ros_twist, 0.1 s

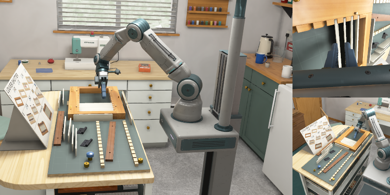R 465 -223 78, -2 69 -72, -1 72 69, 13. Base. Camera 623 1550 708, -20 -92 -33, -98 20 6

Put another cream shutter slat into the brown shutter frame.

twist: {linear: {x: 0.098, y: 0.172, z: 0.028}, angular: {x: -0.57, y: -0.14, z: 1.13}}
gripper: {position: 0.013}
cmd_vel: {linear: {x: 0.000, y: 0.000}, angular: {z: 0.00}}
